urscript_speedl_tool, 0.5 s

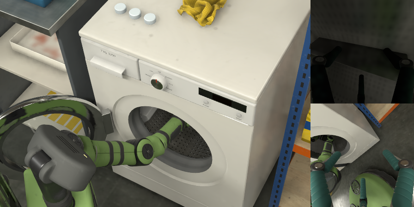R 93 1427 645, 19 64 75, 80 33 -49, 102. L 47 1294 1228, 18 -94 29, -85 -29 -44, 102. Camera 1940, -5 77 63, 100 7 0

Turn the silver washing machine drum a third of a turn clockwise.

speedl(in_tool([0.000, 0.000, 0.000, 0.00, 0.00, 0.00]), a=5) # right
rq_move(0) # right
speedl(in_tool([-0.017, -0.010, 0.001, 0.04, -0.08, 0.03]), a=5) # left
rq_move(82) # left
